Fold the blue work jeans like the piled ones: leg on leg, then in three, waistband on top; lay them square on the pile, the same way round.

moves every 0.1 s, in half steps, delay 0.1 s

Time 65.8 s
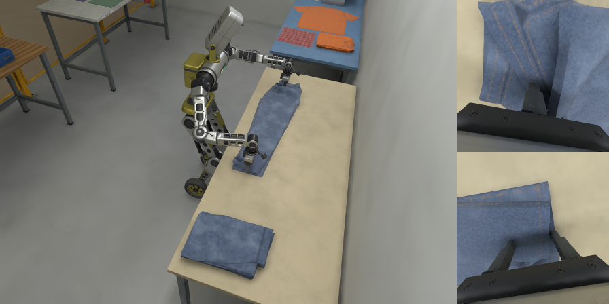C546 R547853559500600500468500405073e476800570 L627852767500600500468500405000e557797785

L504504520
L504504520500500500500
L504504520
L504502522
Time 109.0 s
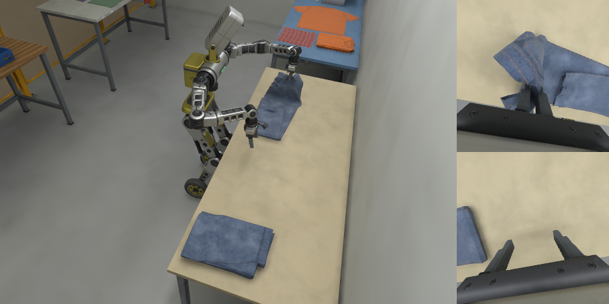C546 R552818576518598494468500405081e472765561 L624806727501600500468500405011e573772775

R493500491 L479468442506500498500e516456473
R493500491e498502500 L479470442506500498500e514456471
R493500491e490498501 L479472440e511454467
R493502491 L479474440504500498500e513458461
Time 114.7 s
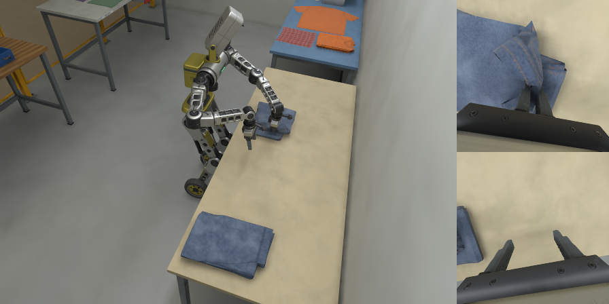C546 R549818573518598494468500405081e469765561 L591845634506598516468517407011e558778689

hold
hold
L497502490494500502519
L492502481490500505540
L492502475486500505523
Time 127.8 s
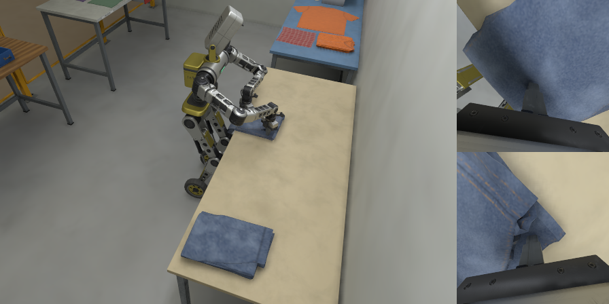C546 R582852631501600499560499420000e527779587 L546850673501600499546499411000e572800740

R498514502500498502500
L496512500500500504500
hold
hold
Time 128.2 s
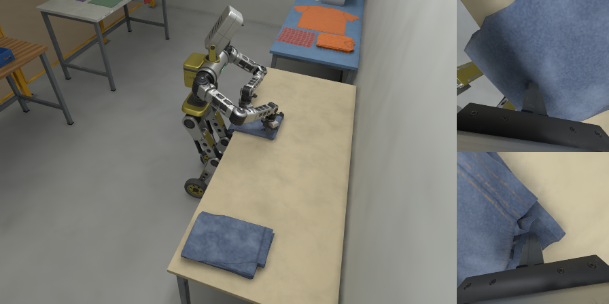C546 R582852632501600500561499421000e527780587 L545850673501600499548499412000e571801740

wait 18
R498496500500504502510 L498496502502500502510
R498476500500508502511 L498480504502502502511
R498458496502514500500 L504464506500504502500
R498446494502518500506 L511454511500506500506
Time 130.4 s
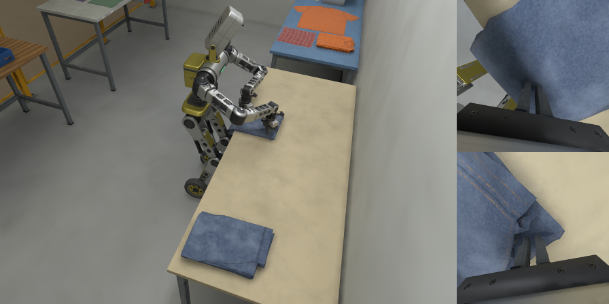C546 R581850632500600500558500419011e527779587 L545848673500600500547500412011e572800740

R495452490500522498500 L517458515500508498500
R491464489500526496506 L523466516500508496506
R489470485500528494500 L530470520500508494500
R487472483500528494506 L534472525500508494506
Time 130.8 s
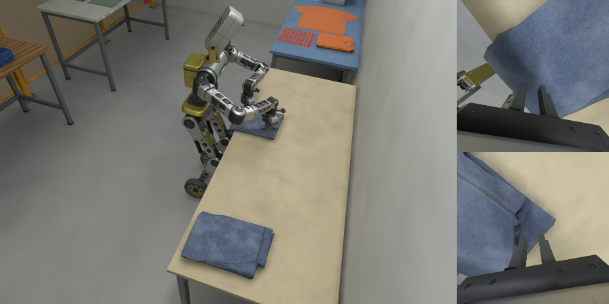C546 R580840630502600500545499411023e524774583 L548840676501600500543499410023e574795742

R482474481500528494500 L541476531500508494500
R480478480501526494506 L549478532500508494506
R476480476501526494500 L555480536500508494500
R474482474500528494506 L562482541498508494506
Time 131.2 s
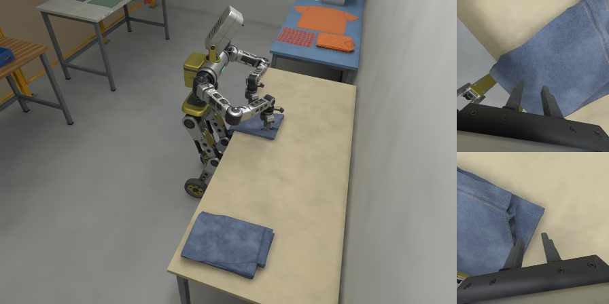C546 R576834626507600499525498403035e519772578 L557834682506600499537497407035e576790751

R470486472500528496500 L568484547498508494500
R465488471500528496506 L572488550500508494506
R463492467500528494500 L579490552500506494500
R463494465500526494503 L581494553500506494503
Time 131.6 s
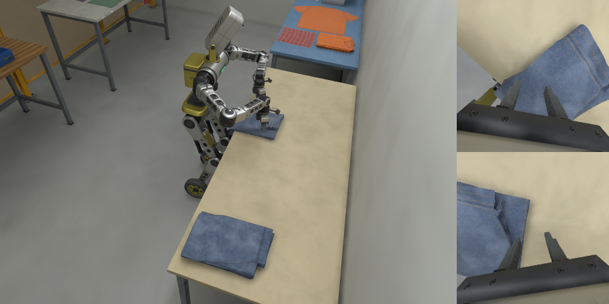C546 R570830620511599498504497400047e511770572 L572830692510599497531494405047e574785764

R467496471502520496500 L570496546500506496500
R476498478500516498500 L553498536500504496500
R487502487 L528500518
R496502496500502500500
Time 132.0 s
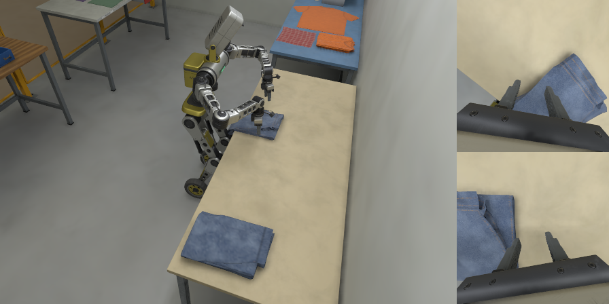C546 R563829613514599496488498401050e502770567 L586829701513599496527493404050e571781775

L500500500
L500500500
B499500500
B493500500
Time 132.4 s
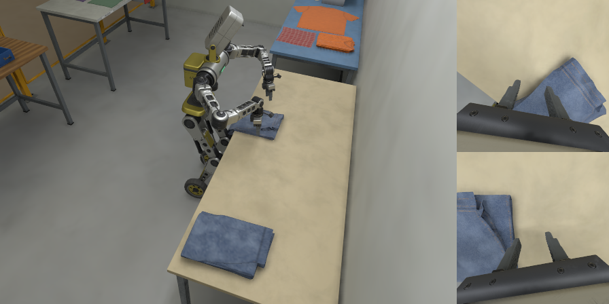C546 R562829613514599496487498401050e501770567 L587829702513599496527493404050e571781776

B481500500
B467500500
B454500500
B445500499
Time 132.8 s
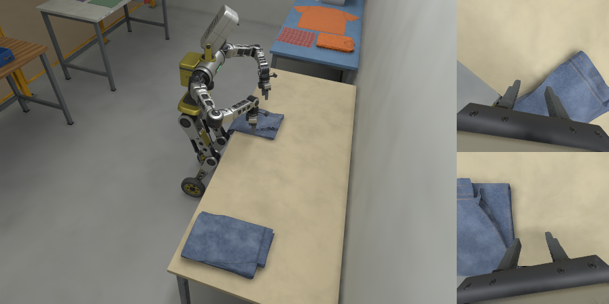C546 R556830615514599496487498401050e494770569 L581829704513599496527493404050e564781778

B440500499
B438500500
B439500500
B444500500
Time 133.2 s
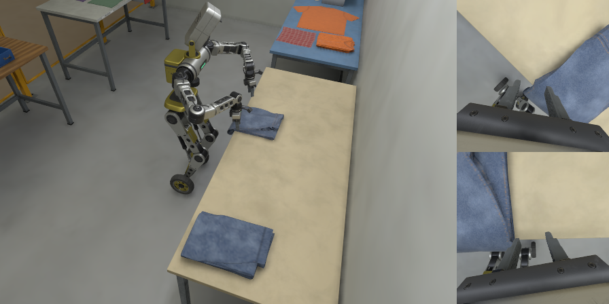C546 R528829624514599496487498401050e470770577 L553829713513599496527493404050e540781786

B452500500
B462500500
B475500499
B489500499
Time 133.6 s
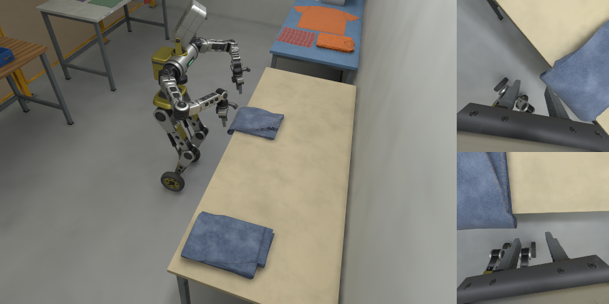C546 R509829630514599496487497401050e450770584 L534829719514599496527492404050e519781792

hold
hold
hold
L498500500500502500500
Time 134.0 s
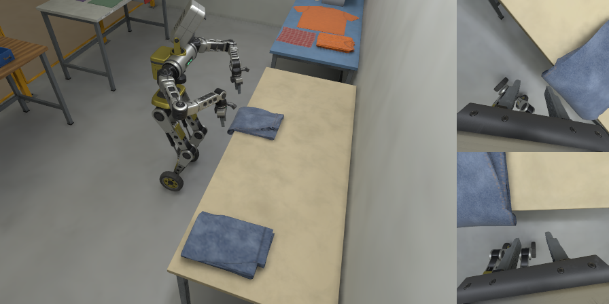C546 R508829630514599496487498401050e447770585 L534829719513599496527493404050e517781793

hold
hold
R498500496501502494500 L505500508498500494503
R495500490505506486505 L507500515493502489505
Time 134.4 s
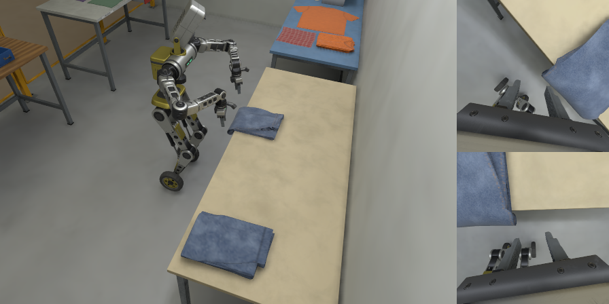C546 R508829630515599496487498401050e447770585 L533829720514599496526492404050e517781793

R493500485508508477500 L510500523488504481500
R493500483510510473504 L512500527484504475503
R493500485512510471500 L514500527484504473500
R495500486511510469503 L512500525484504473504
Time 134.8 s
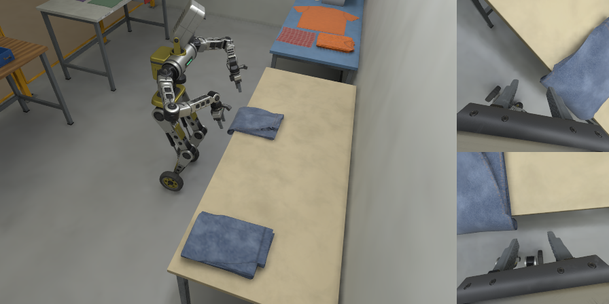C546 R507829627531595500480507402059e436770581 L536829725528595486521480404058e511780802

R495502486511512469500 L512502521484504473500
R495502488511512469503 L510502519484504473503
R495502490511512469500 L509504517484504473500
R495502492511510469504 L507504513484506473503
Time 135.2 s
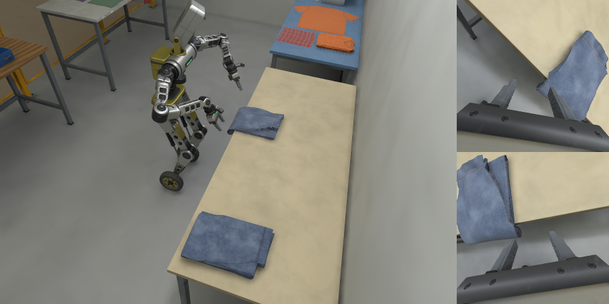C546 R506830624552585504475520405065e422771579 L538830729546585474513465407065e501779813

R498504494509510469500 L505504512486506473500
R498504494510510471500 L505502510486504475500
R498502496506506481500 L502502504491502485500
Le488512505
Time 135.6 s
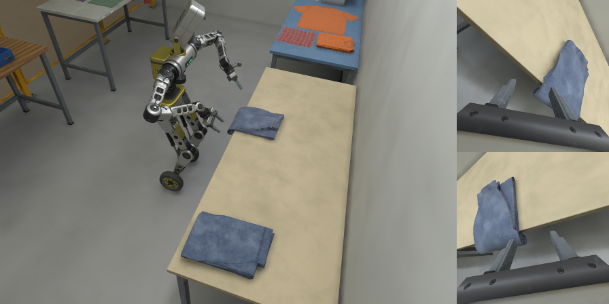C546 R505830623570572506474532409069e411771579 L539830732559572464502454411068e493777820

Le488522503
Le486526503
Le486526503
Le488524501
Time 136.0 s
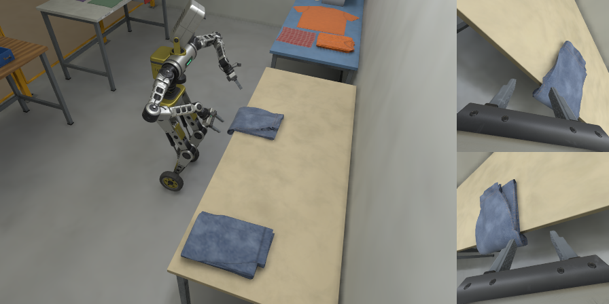C546 R505830623571571506474533409069e410771580 L539830731560571463501453412068e490781821

Le488526499
Le486528499
L500500500e484532497
Le482536496
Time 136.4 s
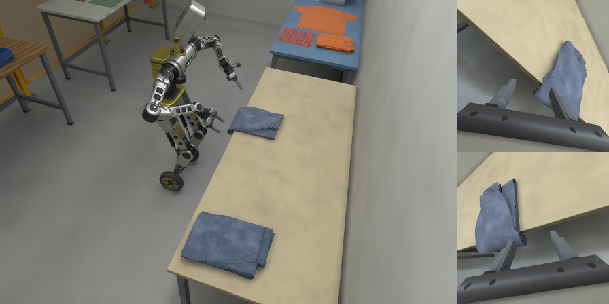C546 R505830623571571506474533409069e410771580 L539830731560571463501453412068e487786821

Le479540494
Le475544492
Le473550488
Le471554484
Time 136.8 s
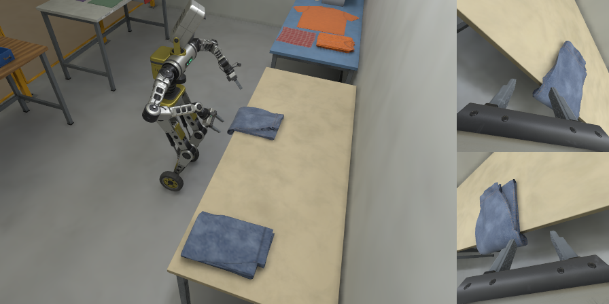C546 R505830623571571506474533409069e410771580 L539830731560571463501453412068e483795820

Le468558479
Le466560473
Le463562467
Le463562461
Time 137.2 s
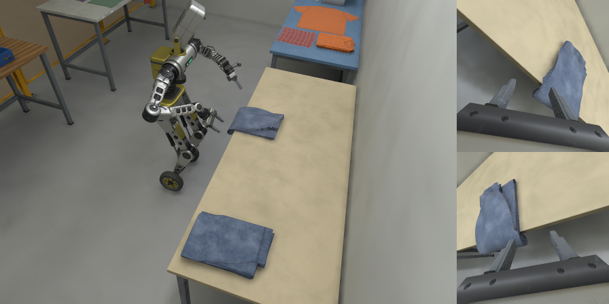C546 R505830623571571506474533409069e410771580 L539830731560571463501453412068e476807815

Le462562455
Le464560449
R500500500500500500503 L502500500500500498504e465554447
R500500500502502496500 L502500500498500496500e469534466
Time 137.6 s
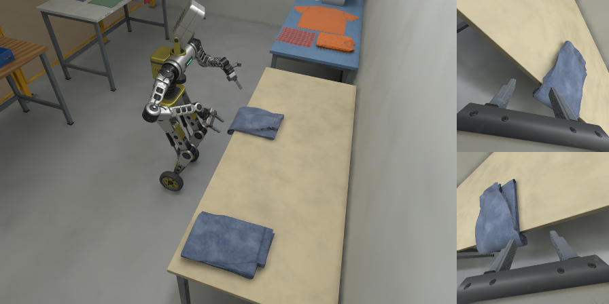C546 R505830623571571506474533409069e410771580 L539830731560571463501453412068e468820806

R500502500503504494500 L500500502496500494500
R498502500503504492500 L500500502495502492500
R498502500503502492500 L502502502497502492500
R500500502503500492500e488512505 L502502502497500492500
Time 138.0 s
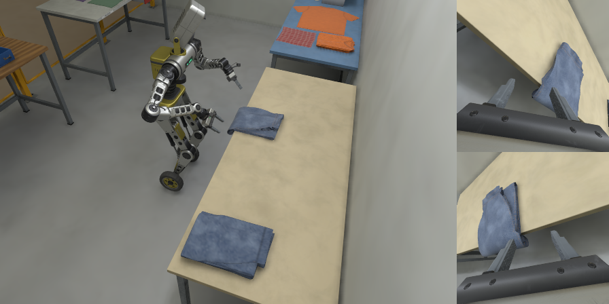C546 R505831623574567505474536410072e409771580 L540831732562567460498451413072e462824802

R500502502503502492500e484522505 L502500500495500492500
R498502498503504492500e478522506 L500500500496502494500
R500500496501504494500e482520505 L500500502496502494500
hold
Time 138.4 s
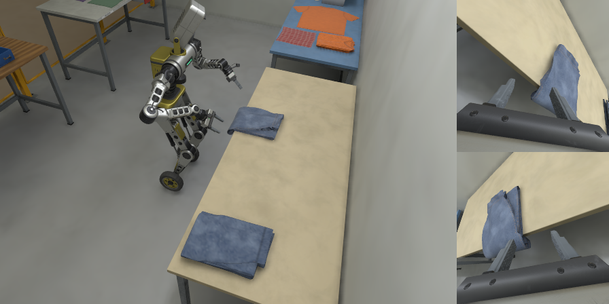C546 R505831623578562506475540412072e405775581 L540831732565563458495448414072e458824803

R500500498e490516505
Re488518505
Re489522507
Re491520507
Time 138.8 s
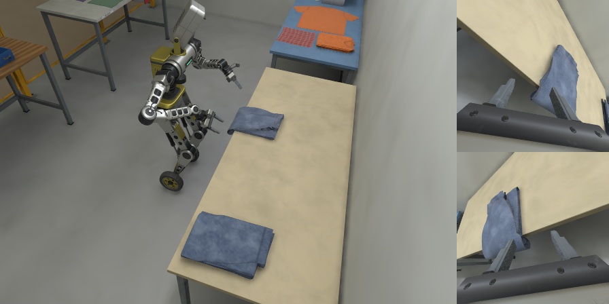C546 R504831623578562505474540412072e403778582 L540831732566562457494448415072e457823804

Re487522507
Re489526509
Re487530511
Re485536515
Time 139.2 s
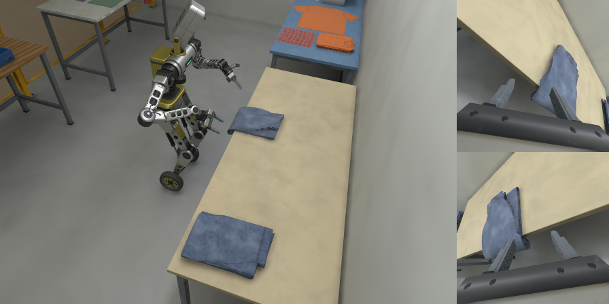C546 R504831623578562505474540412072e401783583 L540831732566562458494448415072e457823804

Re484542519
Re482546524
Re482550528
Re483556534
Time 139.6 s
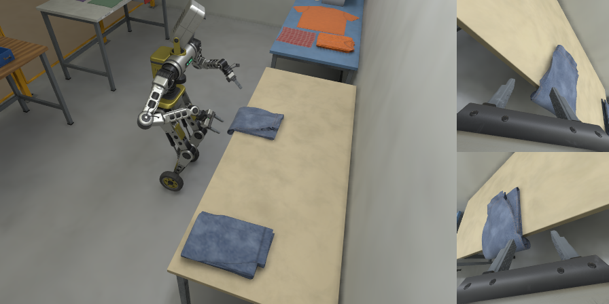C546 R504831623578562505475540412072e397792587 L540831732566562458494448415072e457823804

Re485560537
Re487560541
Re490562547
Re492562553
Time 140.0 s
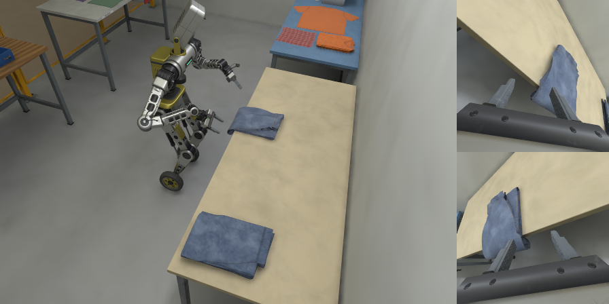C546 R505831623578562505475540412072e394804595 L540831732566562458494448415072e457823804

Re497562558
Re501560562
Re505558566
R500502500e510556567
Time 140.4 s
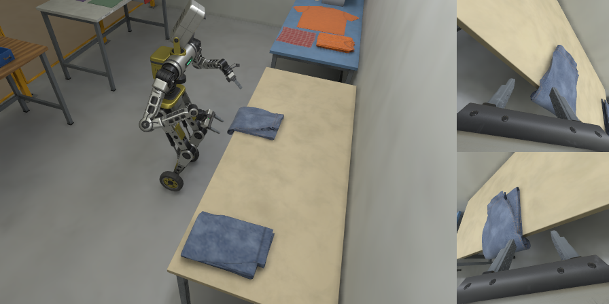C546 R504831623578562505475540412072e393817607 L540831732566562458494448415072e457823804

R500502500500500498503e512552571 L500502500500500500503
R500502500505504490500e492536567 L502502500495502490500
R498502500508508477504 L502502502488504479503
R496504498510512471500 L500504502484504473500
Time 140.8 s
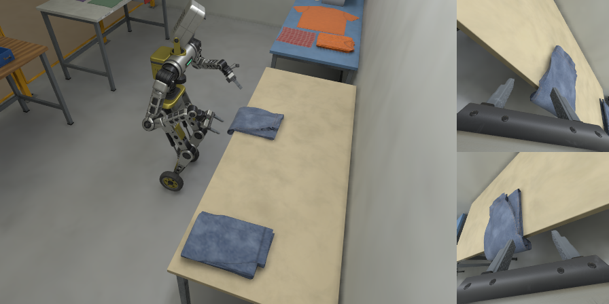C546 R505831623582557505475543413079e394827622 L540831732568558455491446416078e455823804

R496506498511512469503 L500506500484504473504e435498495
R498506500511512469500 L502506500484504473500e441502487
R498504500511512469504 L502504500484504473503e449502484
R496504500509510469500 L500504500484504473500e459498491
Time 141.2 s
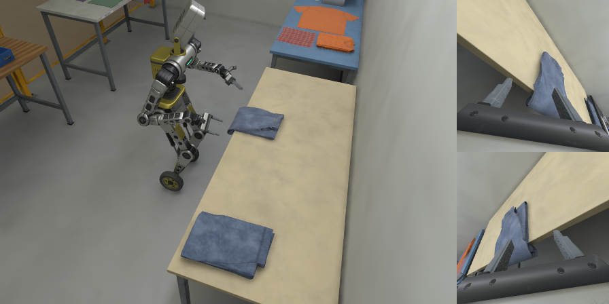C546 R504832623593537502479555419086e384827634 L540832732576537447477439424085e442823804

R496506500511510469503 L500504498484504473503
R496508502518514474500 L498508496479498486500e477504486
R499510506525514484503 L498510494472490498504e469518462
R501514516527514488500 L495512488468486507500e468524449
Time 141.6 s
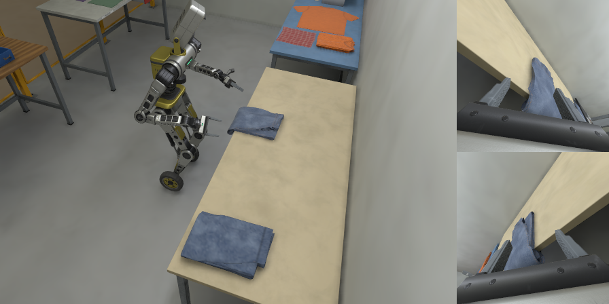C546 R503833623598519497485566426089e378825639 L540834732580520443467435432088e435822802

R504516524529512488504 L492516481471488508503e467522445
R507520532529512488500 L490520473471488508500
R509520535529514488503 L487522467469486509503
R512522543529514488500 L485522461469486509500
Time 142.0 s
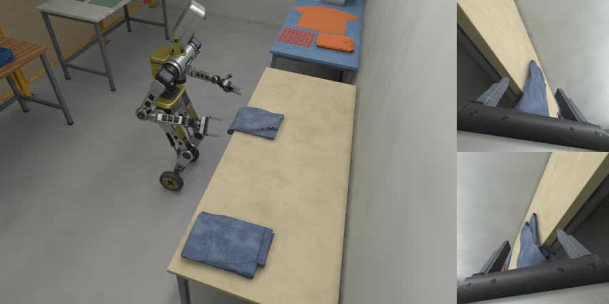C546 R504837628599511490485581443096e379827648 L539837728584512447477419446095e428827790

R514524549529512488503 L482524455471488508504
R517526555529512490500 L482526449470488506500
R517526555527512490500 L482526449470488506500
R511516537517508493500 L487516467480492506500
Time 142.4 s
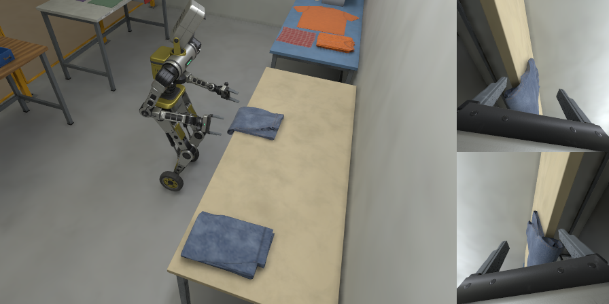C546 R507843639598505481489594467102e382829659 L535843717589505455488406467102e423830777

R503508514 Le500500494
R500502502502500500500 L498502498
L500502500e512500519
L500500500500500500500e514502525
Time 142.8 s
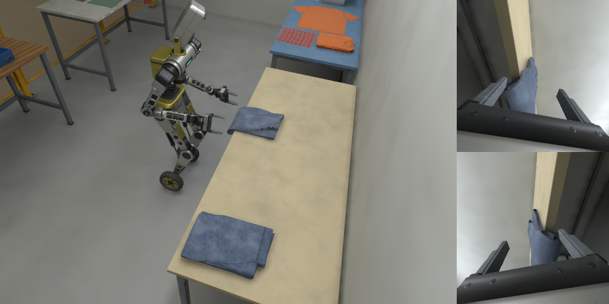C546 R508844643598504479490596472102e384829661 L533844714590504457491404472102e422830774

Le519500531
Le523500536
Le534498543
Le540498549
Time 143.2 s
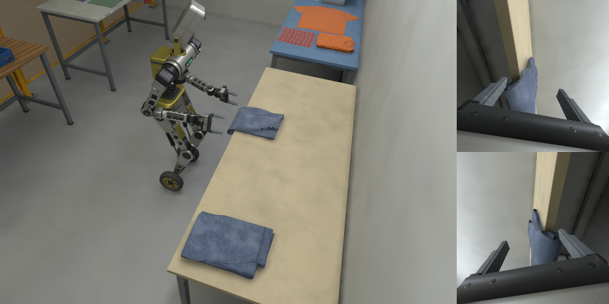C546 R508844643598504479490596472102e384829661 L533844714590504457491404472102e426830780

hold
Re499500482 Le511498513
Re497500466
Re499502458
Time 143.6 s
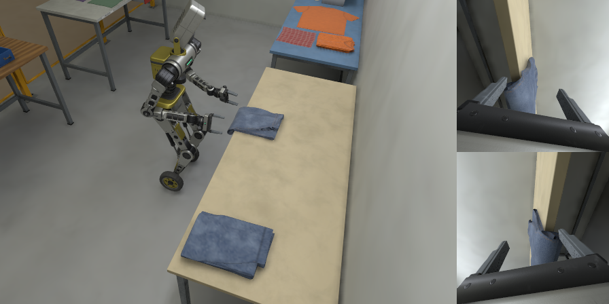C546 R508844643598504479490596472102e383830660 L533844714590504457491404472102e432830787

Re500502452
R500498500e503500442
Re506498431
Re512496423
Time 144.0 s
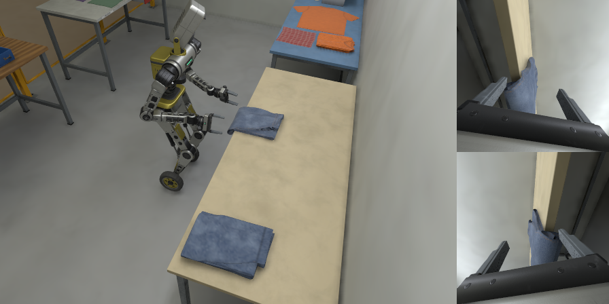C546 R508844643598504479490596472102e383830649 L533844714590504457491404472102e432830787

R502500502500500500504e518494424 L500502498500500500503
R508510521510504495500e525506468 L492512481490496503500
R514524545521510490500e532520521 L482522457478490506500
R513520541519508492500 L485518461480492506500e523512484
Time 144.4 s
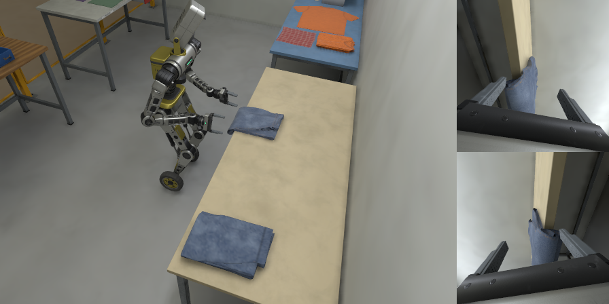C546 R509846646597503477492597477106e387830637 L532846711591503459493403477105e432830786

R506506520 L493506483e544502520
L500502498498500500500e557496539
L500500500e561494539
Le563492537
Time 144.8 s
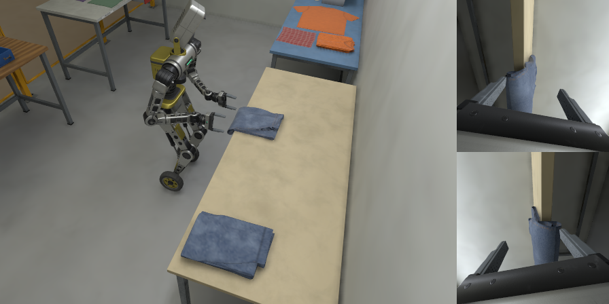C546 R510847650597502475494598484106e390832641 L531848708592502461495402483105e440832787

Le565490533
Le560490525
Re512498471
Re524496446
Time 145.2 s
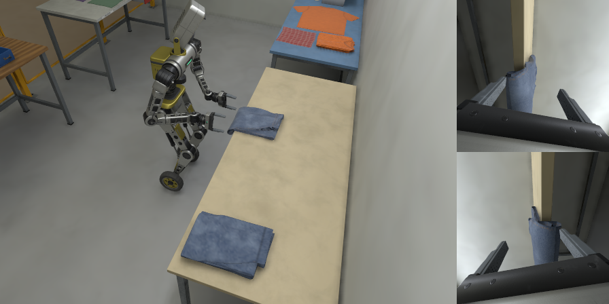C546 R510848650597502475494598484106e390832641 L531848708592502461495402483105e454830794

Re531494439
Re533494443
R502500502500500500503e536492445 L500500500500500500503
R507508517508504497500e537504483 L493508483492496503500
